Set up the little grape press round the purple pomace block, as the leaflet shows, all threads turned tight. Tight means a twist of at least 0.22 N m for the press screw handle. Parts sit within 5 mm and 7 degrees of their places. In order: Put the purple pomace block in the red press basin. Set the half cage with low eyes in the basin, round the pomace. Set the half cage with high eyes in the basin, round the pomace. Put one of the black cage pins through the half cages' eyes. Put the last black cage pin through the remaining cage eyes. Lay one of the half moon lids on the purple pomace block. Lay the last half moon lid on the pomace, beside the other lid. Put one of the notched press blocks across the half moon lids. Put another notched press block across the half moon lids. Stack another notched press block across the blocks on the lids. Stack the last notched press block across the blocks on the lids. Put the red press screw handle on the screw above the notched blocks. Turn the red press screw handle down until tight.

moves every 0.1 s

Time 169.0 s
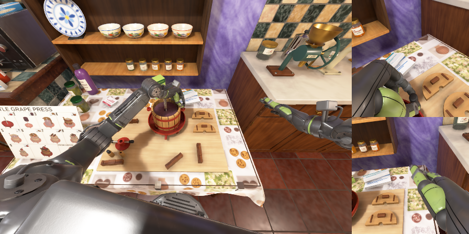C552 R582598324436574521531500595028t555604574i526641600m505654602r482645597l460623585e633556219 L510621369547587485470500405003t515465624i516440625m507455563r490457556l478459551e426603304

L499505499
L499505499
L499504499
L498504499
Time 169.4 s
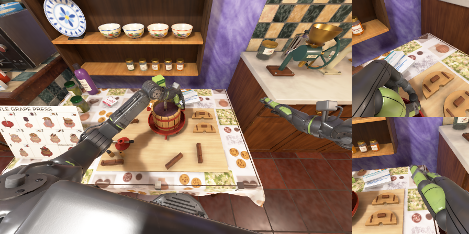C552 R582598324436574521531500595028t555604574i526641600m505654602r482645597l460623585e633556219 L510623369547587485469500405003t515465624i516440625m507455563r490457556l478459551e426604303

L498505499
L499505499
L499504499
L499503499500499500500
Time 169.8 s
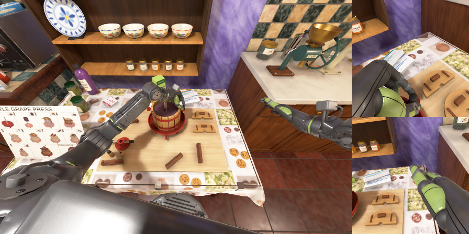C552 R582598324436574521531500595028t555604574i526641600m505654602r482645597l460623585e633556219 L510625369547587485469500405003t516465624i516440625m507455563r490457556l478459551e426605302

L499499499500500500500
hold
hold
hold
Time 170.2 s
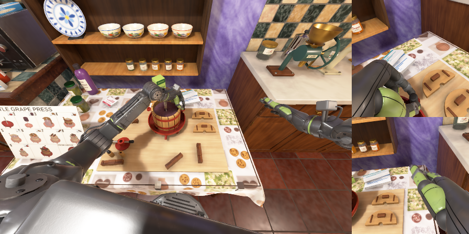C552 R582598324436574521531500595028t555604574i526641600m505654602r482645597l460623585e633556219 L510625369546587485469500405003t516465624i516440625m507455563r490457556l478459551e426605302

hold
hold
L499494499
L498489499
